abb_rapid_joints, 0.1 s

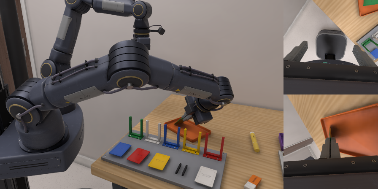R joints 23 58 31 60 -2 76 -13, 583 -144 55, -15 69 -71, 14 -69 -71, 1. L joints -36 28 -5 81 -15 82 35, 444 39 232, 0 0 -100, 0 -100 0, 110. Torso joints 436. Camera 256 -840 409, 20 92 -33, 98 -21 0
T_ROB_R: MoveAbsJ [22.7,58.4,30.6,60.4,-2.3,75.7,-12.6], vmax, fine, tool0;
T_ROB_R: g_MoveTo 1.0;
T_ROB_L: MoveAbsJ [-36.1,28.0,-5.1,81.1,-14.8,82.0,34.8], vmax, fine, tool0;
T_ROB_L: g_MoveTo 110.0;
Set_torso [436.0];

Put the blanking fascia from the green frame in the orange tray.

T_ROB_R: MoveAbsJ [22.7,58.4,30.6,60.4,-2.2,75.8,-12.6], vmax, fine, tool0;
T_ROB_R: g_MoveTo 41.0;
